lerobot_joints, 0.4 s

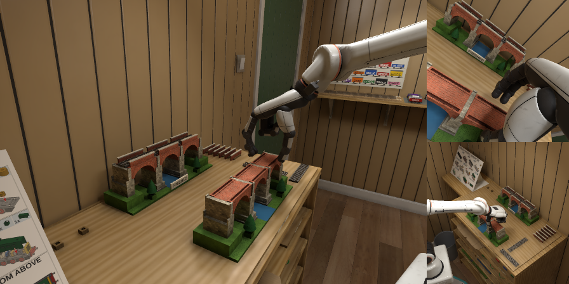R joints -2 -11 119 8 44 -40, 553 82 142, 0 2 -100, 94 33 1, 66, tips 21 22 177, 33 110 178, 9 110 178, -14 58 92, -31 56 83. Torso joints 423. Base. Camera 72 667 417, 74 -59 -32, -62 -79 2
{"j1.pos": -1.7, "j2.pos": -11.1, "j3.pos": 118.7, "j4.pos": 7.6, "j5.pos": 44.2, "j6.pos": -40.0, "grip.pos": 49, "thumb_x.pos": 21.1, "thumb_y.pos": 22.3, "thumb_z.pos": 176.7, "index_x.pos": 33.3, "index_y.pos": 109.7, "index_z.pos": 178.1, "middle_x.pos": 9.2, "middle_y.pos": 109.8, "middle_z.pos": 178.0, "ring_x.pos": -14.0, "ring_y.pos": 57.8, "ring_z.pos": 92.4, "little_x.pos": -30.8, "little_y.pos": 56.2, "little_z.pos": 83.2, "t1.pos": 423.4, "forward.pos": 0.0, "left.pos": 0.0, "turn_left.pos": 0.0}

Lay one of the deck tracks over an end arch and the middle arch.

{"j1.pos": -1.8, "j2.pos": -11.5, "j3.pos": 116.9, "j4.pos": 5.8, "j5.pos": 46.7, "j6.pos": -39.5, "grip.pos": 49, "thumb_x.pos": 21.2, "thumb_y.pos": 22.4, "thumb_z.pos": 176.8, "index_x.pos": 33.3, "index_y.pos": 110.2, "index_z.pos": 178.0, "middle_x.pos": 9.1, "middle_y.pos": 109.9, "middle_z.pos": 177.9, "ring_x.pos": -14.0, "ring_y.pos": 56.8, "ring_z.pos": 93.6, "little_x.pos": -29.8, "little_y.pos": 55.2, "little_z.pos": 84.2, "t1.pos": 423.3, "forward.pos": 0.1, "left.pos": 0.0, "turn_left.pos": 0.0}
